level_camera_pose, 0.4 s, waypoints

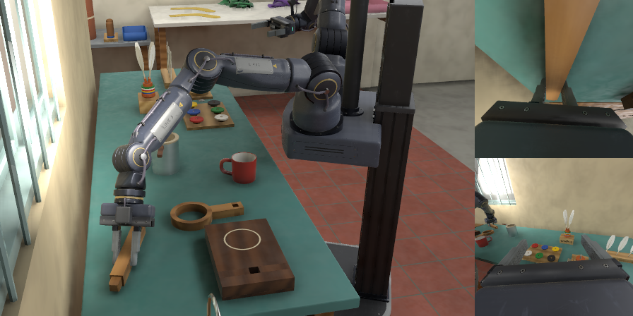R 95 436 2068, -87 7 -49, -49 -6 87, 110. L -245 696 942, -4 82 -57, 100 0 -6, 28. Base. Camera 714, 0 43 90, 100 0 0
R524609767413507451451494587110 L439674486496582443600500494028 B500500500

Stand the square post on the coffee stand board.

L439667486497582443600500494001
